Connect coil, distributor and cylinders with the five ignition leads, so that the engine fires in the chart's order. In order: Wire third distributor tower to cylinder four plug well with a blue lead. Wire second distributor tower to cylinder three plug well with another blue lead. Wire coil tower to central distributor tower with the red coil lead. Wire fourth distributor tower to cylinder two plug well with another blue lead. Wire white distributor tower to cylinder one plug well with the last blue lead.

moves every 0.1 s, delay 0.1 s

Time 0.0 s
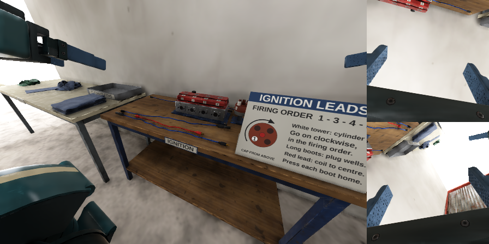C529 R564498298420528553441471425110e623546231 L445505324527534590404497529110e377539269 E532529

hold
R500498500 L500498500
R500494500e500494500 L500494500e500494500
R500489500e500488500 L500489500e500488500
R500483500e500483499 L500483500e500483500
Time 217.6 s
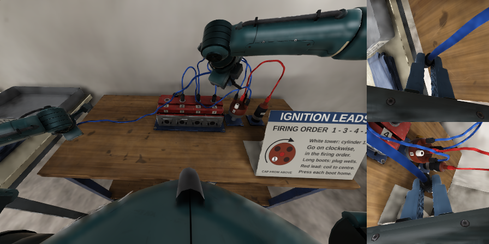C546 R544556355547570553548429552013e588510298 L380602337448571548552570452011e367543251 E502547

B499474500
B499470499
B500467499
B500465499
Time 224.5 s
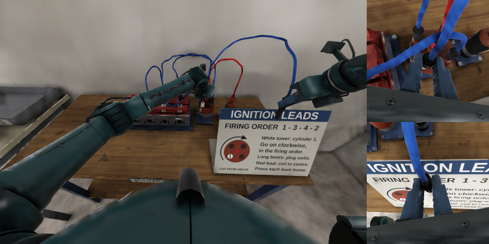C546 R581562328491586549598500518013e634533246 L528594384528576558589501455016e451561310 E502547

L501510501
L500510500
L500508500
L500506500
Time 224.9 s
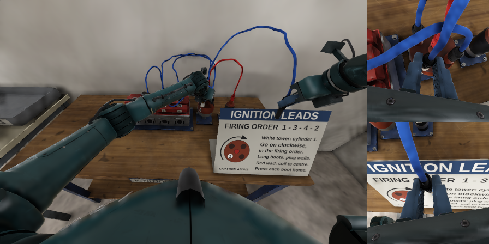C546 R581562328491586550598500518013e634533246 L529598385527576559589503455016e452563310 E502547

hold
hold
hold
hold
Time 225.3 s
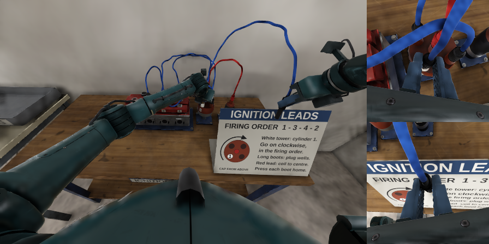C546 R581562328491586550598500518013e634533246 L529599385527576559589503455016e452563310 E502547

hold
L499509499
L499514500
L499518500499498501500
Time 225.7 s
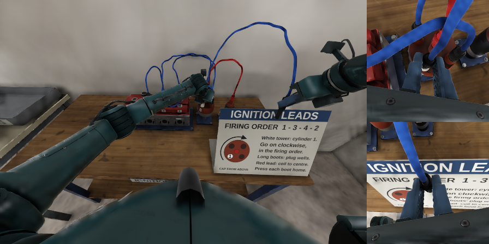C546 R581562328491586550598500518013e634533247 L529600385527575560589503455016e452564310 E502547

L499520500498497501500
L499520500497501501500
L499519500497506501500e497503500
L499518500497502501500e501501501
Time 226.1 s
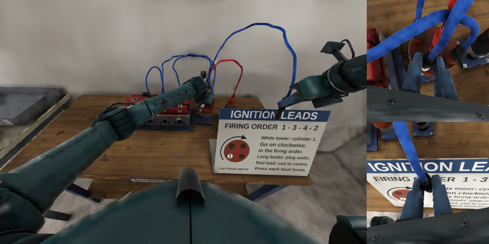C546 R581562328491586550598500518013e634533247 L529601385529575560588503453016e452564310 E502547

L499516500497494501500
L500511500497495502500
L500506500497501502500
L500502500
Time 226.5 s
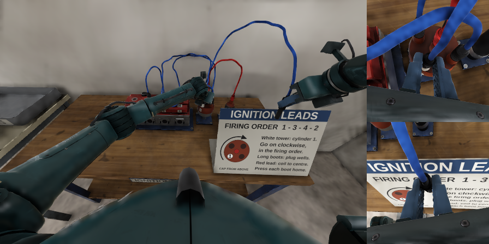C546 R581562328491586550598500518013e634533246 L529601385527576560590503456016e453563310 E502547

L500498500
hold
hold
L500499499
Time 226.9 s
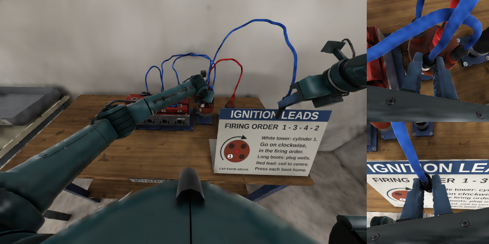C546 R581562328491586549598500518013e634533246 L529601385527577558589503455016e453563309 E502547

L500500499
hold
hold
L499500499500500500510
L499500499500500500509
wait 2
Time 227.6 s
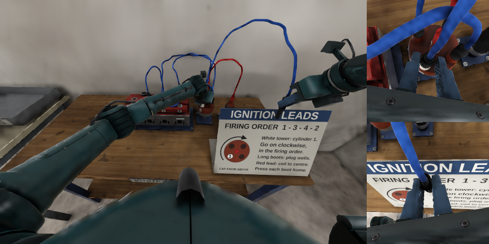C546 R581562328491586550598500518013e634533246 L529601384527577558589503455025e452563309 E502547

L499499499
L498496497
L496490492
L494483487
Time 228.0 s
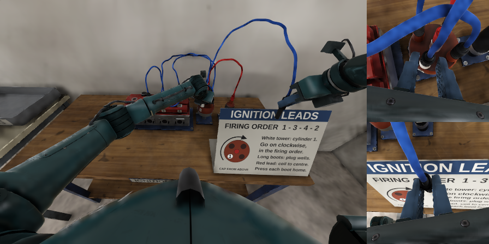C546 R581562328491586549598500518013e634533246 L528600383527577558589503455025e450563310 E502547

L492477482
L489473477
L486469472
L484467468
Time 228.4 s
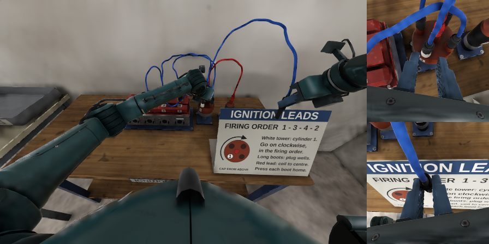C546 R581562328491586549598500518013e634533246 L524590375527576559589503455025e441562310 E502547

L481466465e475489502
L478467464
L473473463499499500500
L468482463499497500500
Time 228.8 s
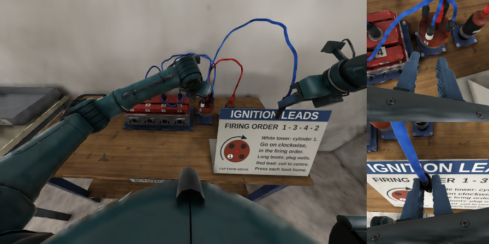C546 R581562328491586550598500518013e634533246 L515575360527576559589503455025e430558310 E502547

L462491464499495500500
L459497465499495500500
L458500467499495501500
L459501468499494501500
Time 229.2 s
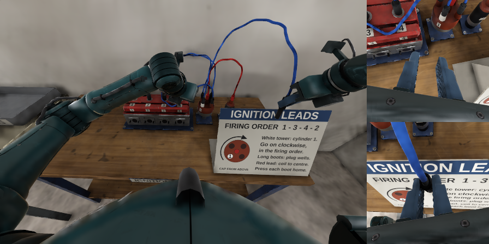C546 R581562328491586550598500518013e634533246 L499571345523576560592503461025e416560306 E502547

L466502473499495500500e470501486
L476501481499497500500
L486501490
L495501496
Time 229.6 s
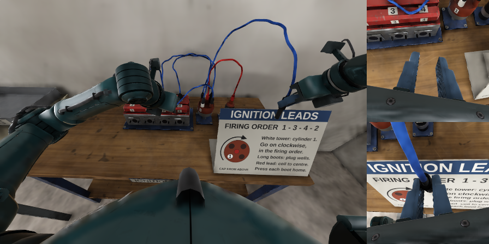C546 R581562328491586550598500518013e634533246 L487571336520576561594503466025e407560302 E502547

L499500499500499500500
L500500500
hold
B500501500
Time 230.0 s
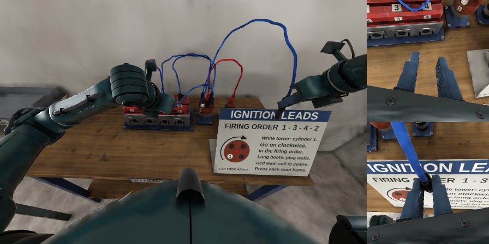C546 R581562328491586549598500518013e634533246 L485572335519577561594503467025e406560301 E502547

B500504500
B500508500
B500512500
B500516500
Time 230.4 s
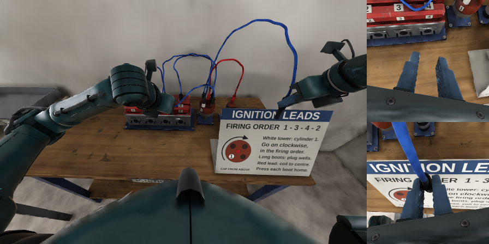C546 R581562328491586550598500518013e634533246 L485572335519577561594503467025e406560301 E502547

B500520500
B500524500
B500527500
B500529500
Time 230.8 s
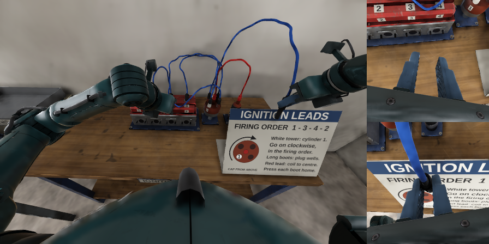C546 R581562328491586550598500518013e634533246 L485572335519577561594503467025e406560301 E502547

B500532500
B500535500
B500536499
B500537499
